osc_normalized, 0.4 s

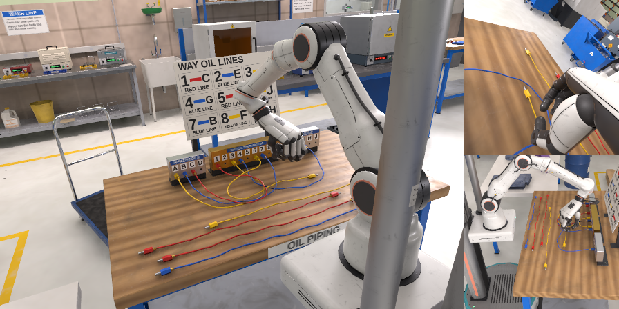R 564 -125 69, 0 -4 -100, -86 -52 2, 2, tips 24 49 155, 26 84 157, 9 62 105, -14 57 94, -30 55 85. Base. Camera -306 532 590, 82 -41 -41, -47 -88 -6

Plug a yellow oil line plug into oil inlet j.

[-0.164, -0.092, -0.061, -0.002, -0.021, -0.476, 0.97, 0.000, 0.000, 0.000, 0.000, 0.000, 0.000, 0.000, 0.000, 0.000, 0.000, 0.000, 0.000, 0.000, 0.000, 0.000, 0.000, 0.000, 0.000]
